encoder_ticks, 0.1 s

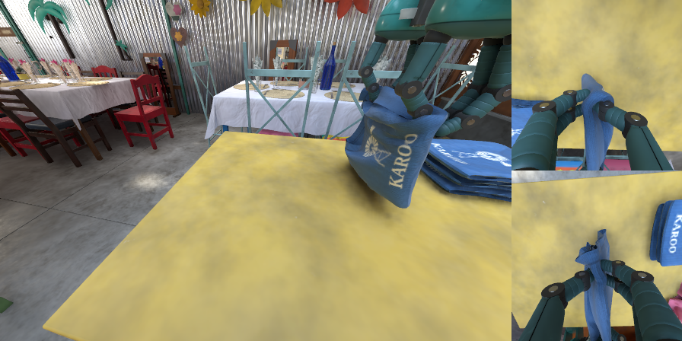R joints 97 56 -86 72 -77 83 -43, 564 -248 987, 0 1 -100, -21 -98 -1, 1, tips 0 -6 145, 12 11 147, -12 13 145. L joints 111 -7 -76 42 -82 89 149, 415 -220 983, -1 1 -100, 21 98 1, 0, tips 0 -1 142, 12 -17 146, -12 -19 145. Torso joints 484. Base. Head 0 35. Camera 196 -1 1057, 82 0 -57, 0 -100 0
3154,2685,1065,2865,1176,2992,1557,1,0,-6,145,12,11,147,-12,13,145,3308,1967,1179,2528,1118,3058,3740,0,0,-1,142,12,-17,146,-12,-19,145,484,0,0,2048,2048,2445

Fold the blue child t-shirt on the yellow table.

3141,2653,1053,2856,1165,2960,1574,0,0,17,131,12,-10,137,-12,-1,139,3270,2007,1159,2604,1102,3031,3763,0,0,-18,131,12,1,138,-12,-4,139,484,0,0,2048,2048,2445
